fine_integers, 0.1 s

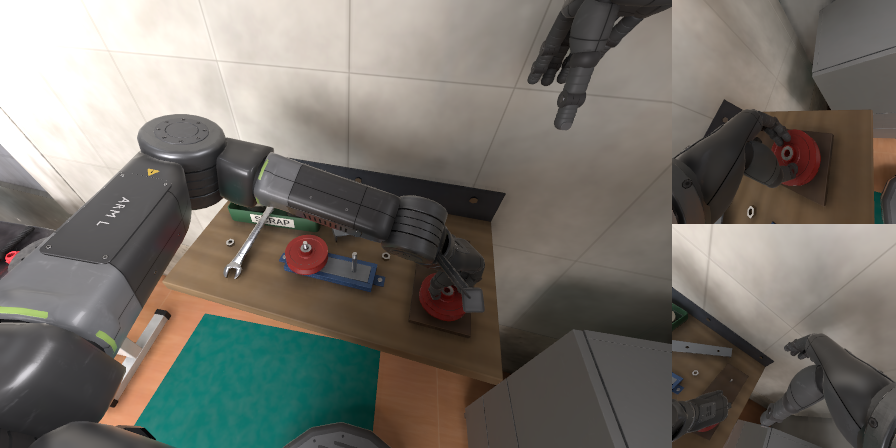R 472 -160 1264, 0 0 -100, 100 0 0, 96, tips 15 -12 123, 21 106 124, 4 106 125, -13 107 122, -28 104 102. L 397 -125 939, 0 0 -100, -60 80 0, 35, tips 15 -22 124, 24 -72 125, 6 -72 125, -10 -40 66, -21 -39 60. Base. Head 14 46. Camera 81 -3 1414, 66 18 -73, 24 -97 -2
47242,-15998,126374,22215,22202,33,9600,1494,-1203,12306,2111,10565,12424,395,10633,12532,-1255,10669,12163,-2815,10436,10223,39710,-12545,93869,-9985,29750,16,3505,1481,-2176,12445,2375,-7162,12547,649,-7202,12543,-955,-4010,6616,-2094,-3885,5988,0,0,0,2445,8015

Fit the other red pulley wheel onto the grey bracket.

47244,-16002,126379,22210,22203,22,9600,1492,-1201,12307,2112,10562,12425,393,10631,12533,-1256,10666,12164,-2816,10434,10224,39703,-12483,93718,-10001,29741,56,2609,1480,-2675,12446,2375,-6661,12547,649,-6702,12543,-961,-4030,6615,-2071,-3875,5984,-4,2,-2,2445,8009
